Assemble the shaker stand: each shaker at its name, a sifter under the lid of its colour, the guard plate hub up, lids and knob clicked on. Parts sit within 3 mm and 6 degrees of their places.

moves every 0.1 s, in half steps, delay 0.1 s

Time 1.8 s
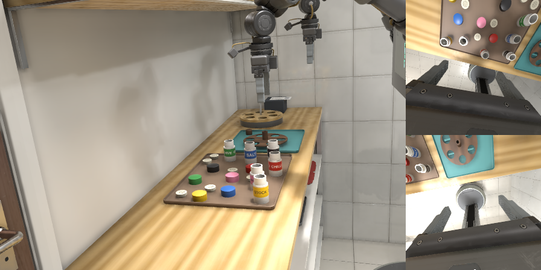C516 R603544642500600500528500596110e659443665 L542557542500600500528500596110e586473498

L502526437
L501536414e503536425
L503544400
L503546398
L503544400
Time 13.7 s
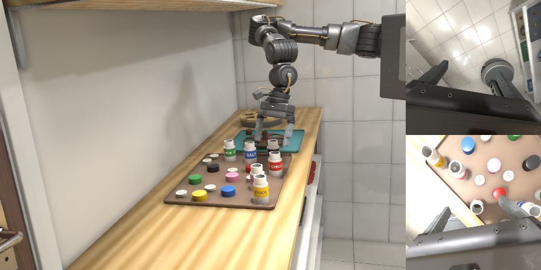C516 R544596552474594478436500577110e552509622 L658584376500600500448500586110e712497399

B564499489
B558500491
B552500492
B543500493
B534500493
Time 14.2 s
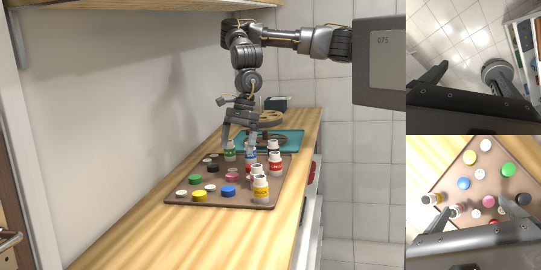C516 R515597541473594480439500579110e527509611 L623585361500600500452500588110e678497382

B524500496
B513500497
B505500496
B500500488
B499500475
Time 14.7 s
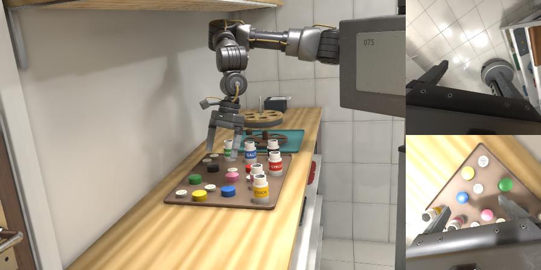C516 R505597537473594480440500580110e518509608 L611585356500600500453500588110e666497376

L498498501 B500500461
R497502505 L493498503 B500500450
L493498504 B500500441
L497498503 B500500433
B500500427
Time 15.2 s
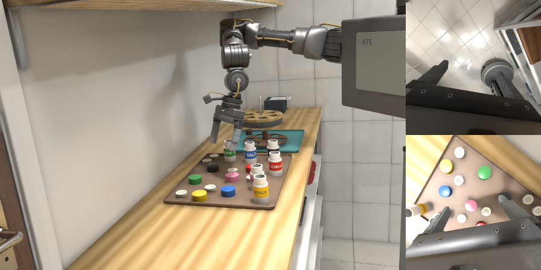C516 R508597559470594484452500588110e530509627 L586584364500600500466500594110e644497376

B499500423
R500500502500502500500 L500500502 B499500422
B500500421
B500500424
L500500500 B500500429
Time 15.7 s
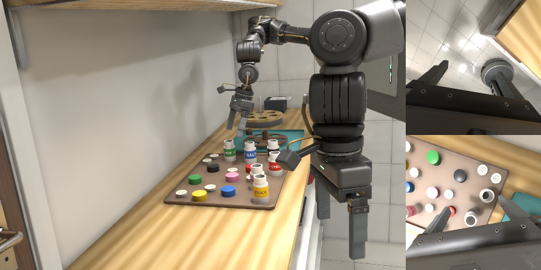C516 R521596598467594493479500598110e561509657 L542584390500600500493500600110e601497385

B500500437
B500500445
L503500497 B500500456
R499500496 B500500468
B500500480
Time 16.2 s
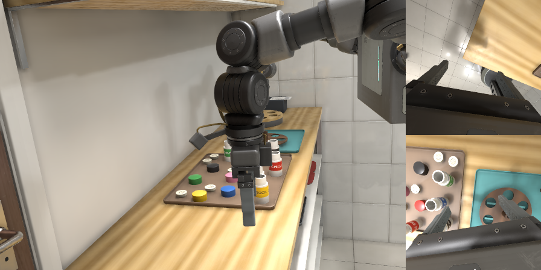C516 R539596626466594501501500600110e591509674 L514584417500600500515500599110e570497400

L501500496
R499498498500498500500 L503500495
L503500497
hold
L500500502
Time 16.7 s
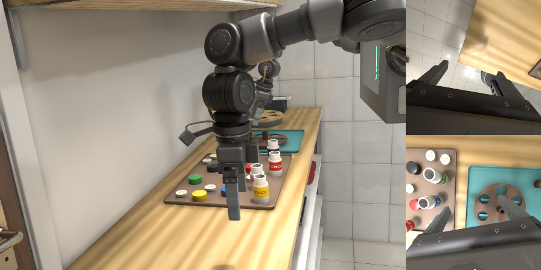C516 R542596629466594501504500600110e596509676 L510584422500600500519500598110e566497403

hold
hold
hold
B500500498
B500500486
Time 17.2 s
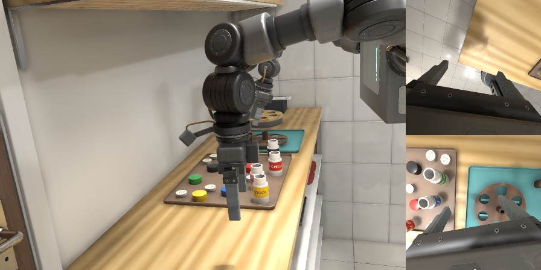C516 R542596629466594501504500600110e595509676 L510584422500600500519500598110e566497403

B500500467
R501500504 L499498506 B500500450
R503502507 B500500443
B500500445
B500500456
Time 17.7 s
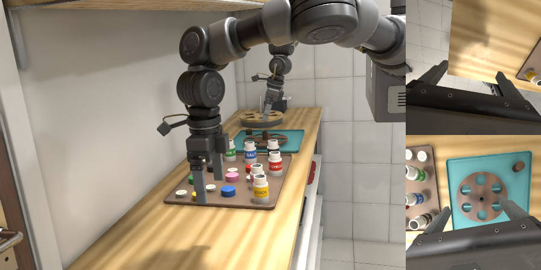C516 R557597645467594506519500598110e614509682 L496584444500600500533500594110e550497415

B500500474
hold
R497498495 L500502492
hold
hold
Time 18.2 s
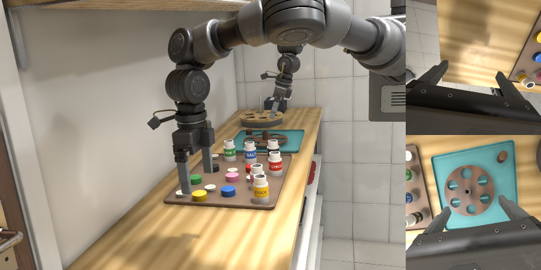C516 R564596650467594508525500597110e627509685 L490584454500600500539500592110e540497424

hold
R499496494500498500460
R497494479500496500460
R491494449500490500460
R488500419500482500460
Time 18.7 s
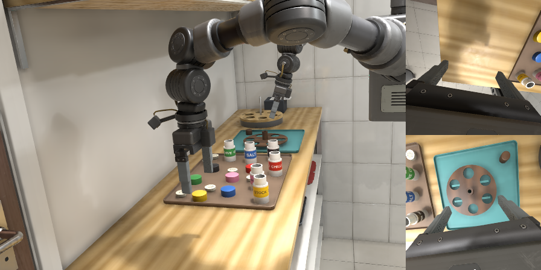C516 R564596648467594508523500597100e626509684 L491584454500600500539500592110e541497424

R483502397500476500465
R482504391500476500500e418490448
R481504387500476500500e414488439
R483504387500476500500e416494435
R482502385500474500500e419498432
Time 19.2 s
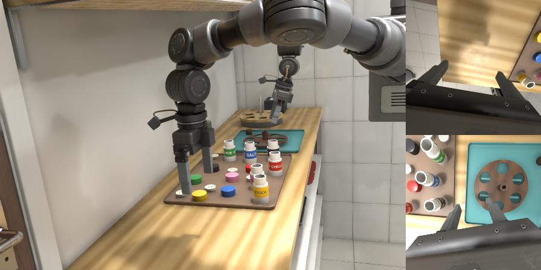C516 R559596621466594501503500600058e607506673 L490584454500600500539500592110e541497424

R483502387498474500500e425494423
R483504387498474501500
R483504387500476502500
R483502387500476500500
R483502387500474500500
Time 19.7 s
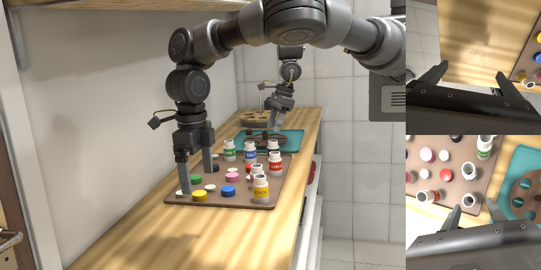C516 R555597592466594493480500598058e587506653 L490584454500600500539500592110e541497424

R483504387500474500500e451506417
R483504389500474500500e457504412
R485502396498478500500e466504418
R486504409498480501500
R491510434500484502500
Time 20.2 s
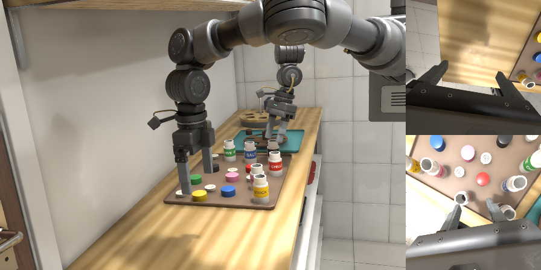C516 R550598564469594486460500592058e575507631 L490584454500600500539500592110e541497424

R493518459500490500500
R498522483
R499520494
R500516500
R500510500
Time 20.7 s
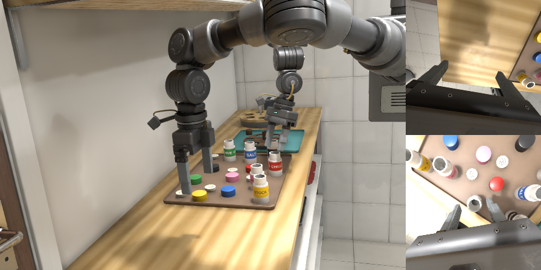C516 R549603556470594484454500589058e572512622 L490584454500600500539500592110e541497424

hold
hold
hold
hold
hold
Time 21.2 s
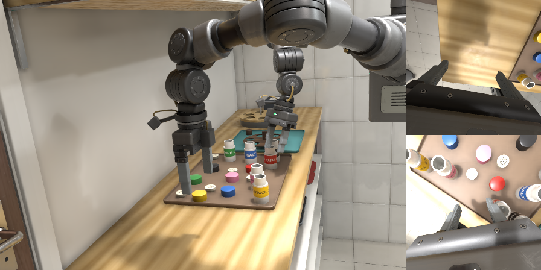C516 R549604556470594484454500589058e571513622 L490584454500600500539500592110e541497424

hold
R501490502
R500480508
R500476527500504500500
R498482545500508500500
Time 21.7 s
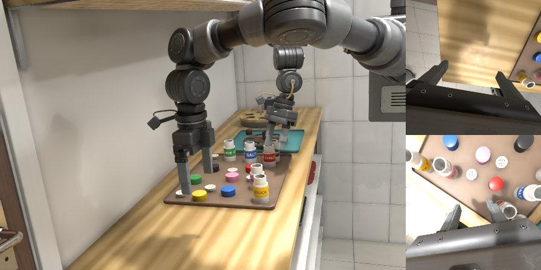C516 R549601557470594484454500589058e572512623 L490584454500600500539500592110e541497424

R497488557500510500500
R497494559500510500500e518490547
R497506549500508500500e514496536
R499516533e508512527
R500520516500502500500e503520515
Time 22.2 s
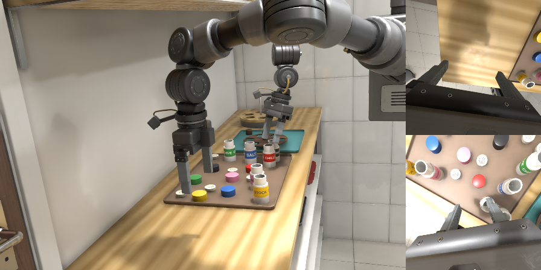C516 R548600570469594487461500592058e576509634 L490584454500600500539500592110e541497424

R499516506e499514504
R500514500
R502510500
R502504500
hold
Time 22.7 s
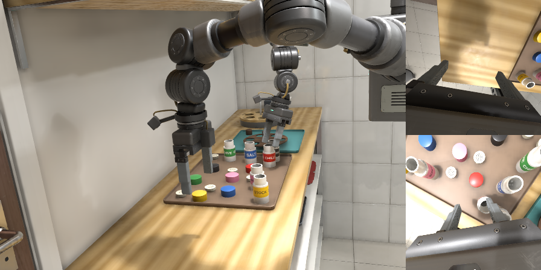C516 R548604571469594487462500593058e576512635 L490584454500600500539500592110e541497424

hold
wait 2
R499488504
R500478510
R499476522500492500500
R499484533500486500500
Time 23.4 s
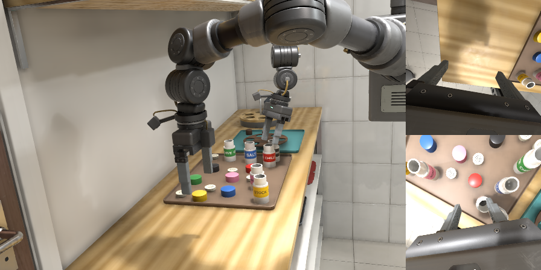C516 R548601572468594487462500592058e577511636 L490584454500600500539500592110e541497424

R497498532500488500500
R498512524500492500500
R499518514
R501518506
R500514500
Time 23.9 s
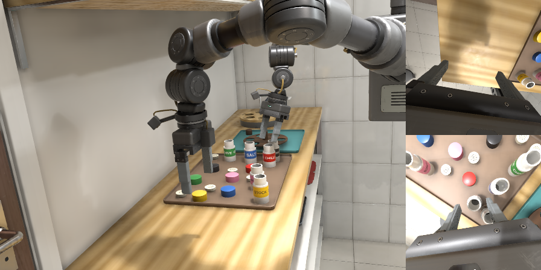C516 R548602579470594484454500589058e580512644 L490584454500600500539500592110e541497424

R500508500
R500504500
hold
hold
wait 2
R502510500
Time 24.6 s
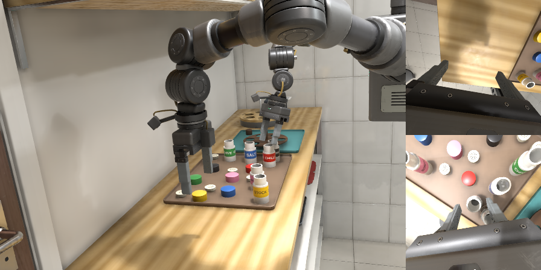C516 R548604579470594484454500589058e580514644 L490584454500600500539500592110e541497424

R502522500
R502538500
R500548500e495534497
R500542500
R500528500
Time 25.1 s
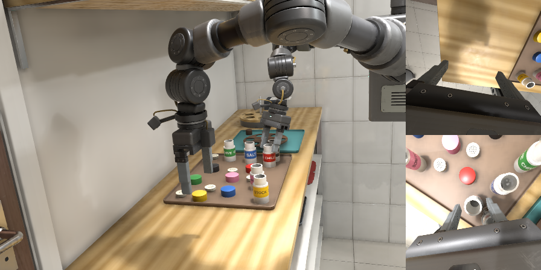C516 R548612578470594484454500589058e579519644 L490584454500600500539500592110e541497424

R502516500
R502508500
hold
hold
R500500500500500500460
R500500500500500500460
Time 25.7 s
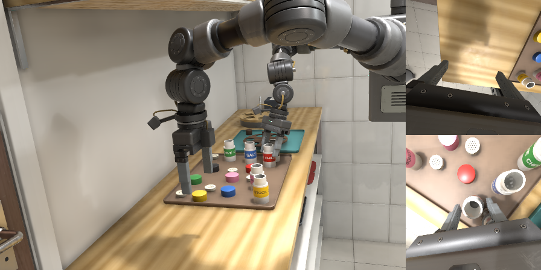C516 R548615578470594484454500589058e579523644 L490584454500600500539500592110e541497424

R500500500500500500460
R500500500500500500460
R500500500500500500490
R500500500500500500490
R500500500500500500490
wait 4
R500480500
R500456500
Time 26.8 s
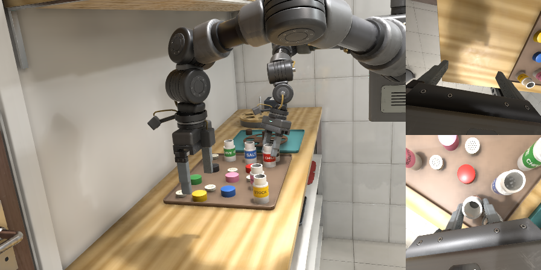C516 R548615578470594484454500589043e579523644 L490584454500600500539500592110e541497424

R500430500
R502416500e512430503
R501412504e516424504
R504422511e521434509
R505446532500506500500
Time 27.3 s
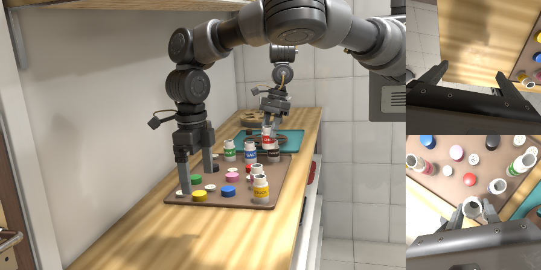C516 R548596579469594484454500589043e581509645 L490584454500600500539500592110e541497424

R509470558500512500500
R515486588500516500500
R521496605500518500500
R523502614500522500500e569504584
R522504616500524500500e573502576
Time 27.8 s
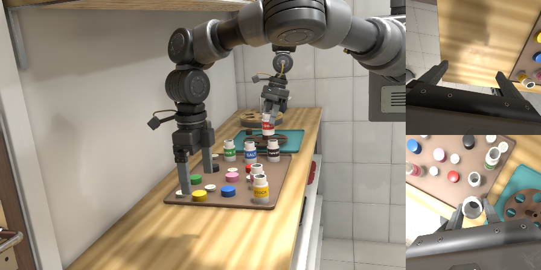C516 R552590598468594488466500594043e592503658 L490584454500600500539500592110e541497424

R521506612500524500500
R521506614500524500500
R520506616500524500500
R522506618500522500500e585512557
R522508618500522500500
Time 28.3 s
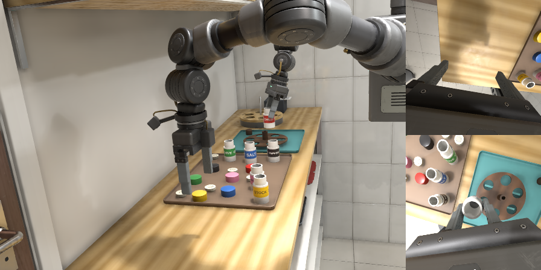C516 R557592628466594495486501599043e612506677 L490584454500600500539500592110e541497424

R522506616500522500500
R523506614502524500500
R521506614502524500500
R520506616500524500500e568512524
R522506616500522500500e563510519
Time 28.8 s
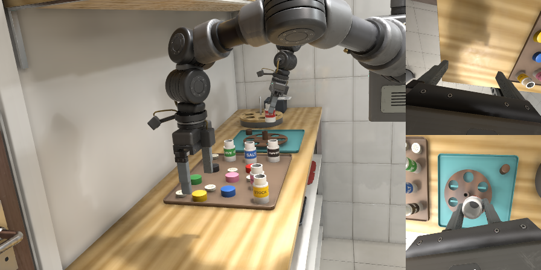C516 R563594658466594502506500600043e633511688 L490584454500600500539500592110e541497424

R522506616502522500500e558512515
R523508614502524500500e551512512
R523506614500524500500
R522504616500522500500
R522506616500522500500
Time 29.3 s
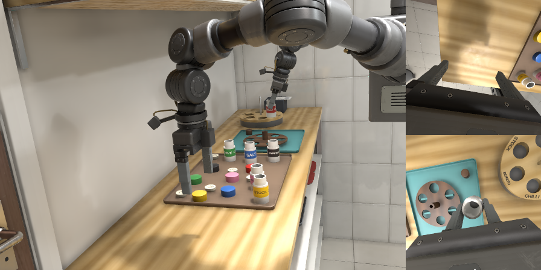C516 R568596687467594508526501596043e648514692 L490584454500600500539500592110e541497424

R522506616502524500500
R521506614502524500500
R521506614502522500500e502500500
R520506609500522500500
R518504599502520500500
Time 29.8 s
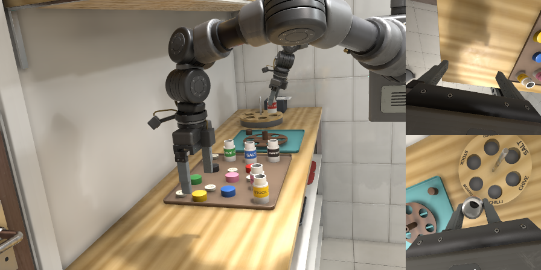C516 R574598717469594515545501589043e653517693 L490584454500600500539500592110e541497424

R515512575502516500500
R509518549502510500500
R505522524
R500520508
R500516500
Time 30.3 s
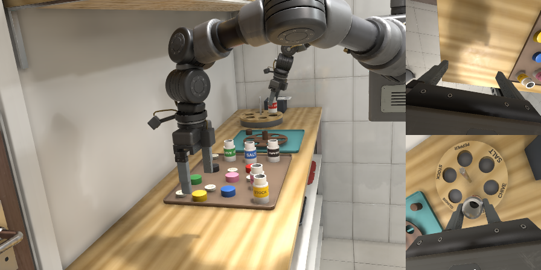C516 R577602732471594518554500584043e650519693 L490584454500600500539500592110e541497424

R498510500500502500500
hold
R500502500
hold
R502500499
hold
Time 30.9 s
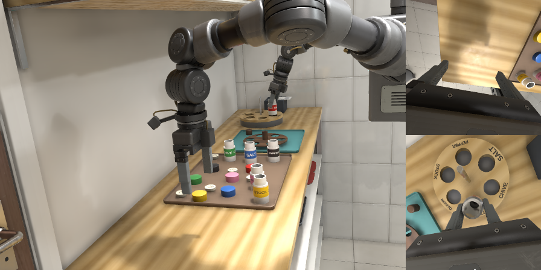C516 R577604732471594518554500584043e650520693 L490584454500600500539500592110e541497424

hold
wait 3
R500502500
R500504500
R500506500
R500506500
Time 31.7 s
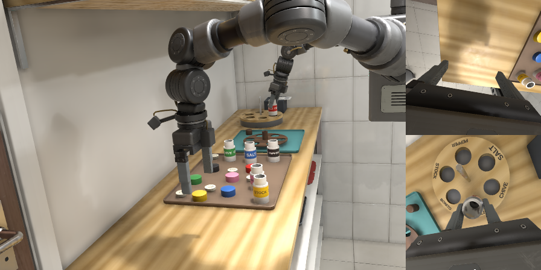C516 R577605732471594518554500584043e650521693 L490584454500600500539500592110e541497424

R500508500
R500510498
R500512498
R500510500
R500508500
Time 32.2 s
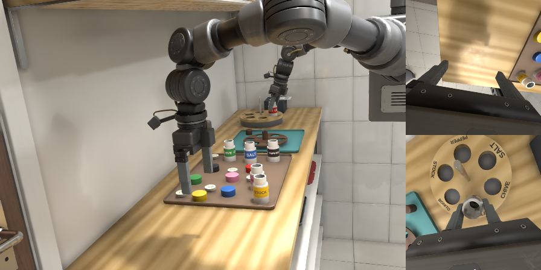C516 R577608732471594518554500584043e649522693 L490584454500600500539500592110e541497424

R500504500
hold
hold
R500502500500500500510
hold
hold
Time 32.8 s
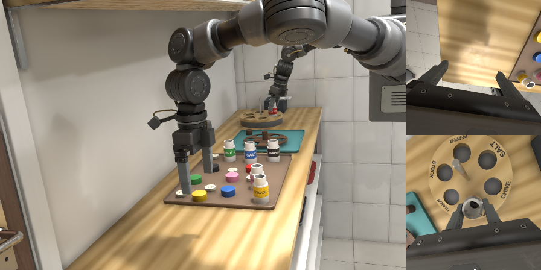C516 R577608732471594519554500584044e649522693 L491584454500600500539500592110e541497424

hold
hold
hold
R500480498
R500458498
R499438498
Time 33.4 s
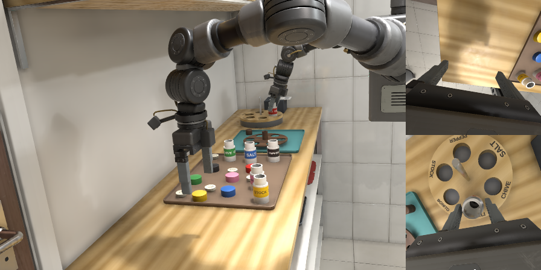C516 R577608732471594518554500584053e649522693 L490584454500600500539500592110e541497424

R496432491500498500505e507464497
R486444472500496500500
R477468449500492498500
R462488424500490498500
R452498405500488500500
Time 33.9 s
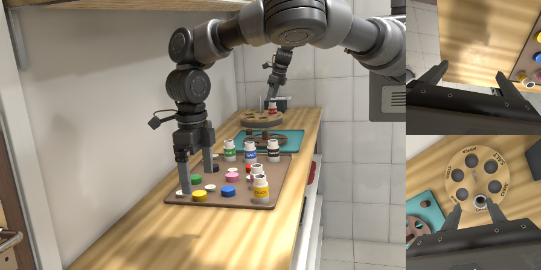C516 R574594726470594518552500585058e651515692 L491584454500600500539500592110e541497424

R448504396498486500500
R449504394498484500500e463488491
R448504396500484500500
R448502396500486500500
R450504396498486500500
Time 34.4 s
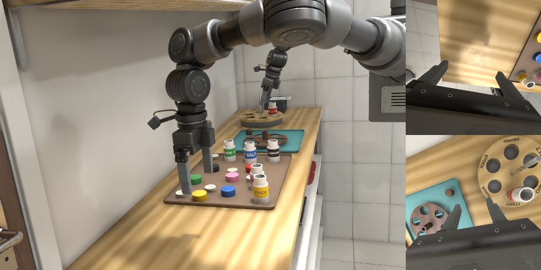C516 R561594701469594514541500591058e642513690 L491584454500600500539500592110e541498424

R448504396498486500500
R449506394500484500500e434492476
R450504396500484500500e431488472
R450502396500486500500e433492470
R449502394500486502500e425496462
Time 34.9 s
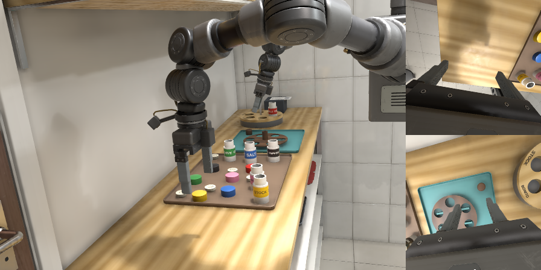C516 R548596674468594510529500596058e626512685 L490584454500600500539500592110e541497424

R449504394500486502500e424500458
R448504396498486500500e426498454
R449504394498484500500e424498447
R450504396500484500500e427498444
R451504394500486500500e430500441
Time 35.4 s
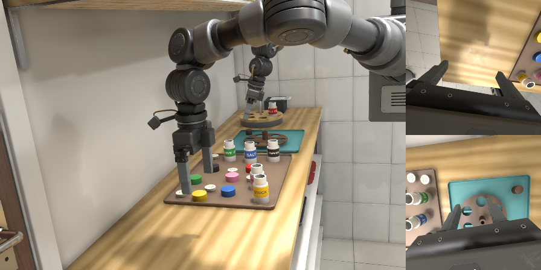C516 R535597646467594506517500599058e606511674 L490584454500600500539500592110e541497424

R450504396500486500500e432504437
R449502394500486500500e432502429
R450502396500486500500e439504428
R453504403500486502500e443506427
R457506412500488502500
